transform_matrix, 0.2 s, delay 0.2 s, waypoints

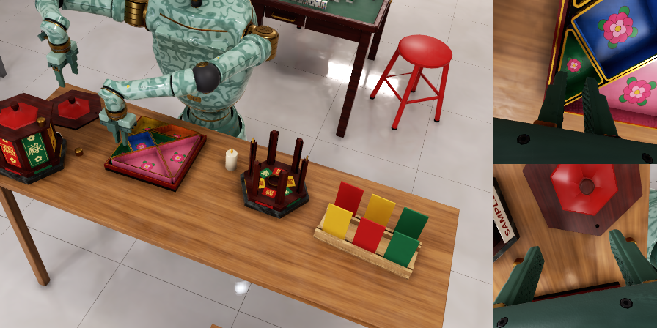R 414 -360 189, -1 0 -100, -100 -2 1, 70. L 527 -99 84, 0 0 -100, -2 100 0, 18. Base. Camera 1569 682 1335, -65 -21 -73, -36 93 5
right matrix: 0.015 -1.000 -0.012 0.414 -1.000 -0.015 -0.003 -0.360 0.003 0.012 -1.000 0.189; gripper: 0.070
left matrix: -1.000 -0.021 -0.001 0.527 -0.021 1.000 -0.002 -0.099 0.001 -0.002 -1.000 0.084; gripper: 0.018
base: 0.000 0.000 0.000

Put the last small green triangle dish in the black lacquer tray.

right matrix: 0.015 -1.000 -0.012 0.414 -1.000 -0.015 -0.005 -0.359 0.004 0.012 -1.000 0.190
left matrix: -1.000 -0.012 -0.009 0.516 -0.012 1.000 -0.002 -0.050 0.009 -0.002 -1.000 0.100; gripper: 0.058
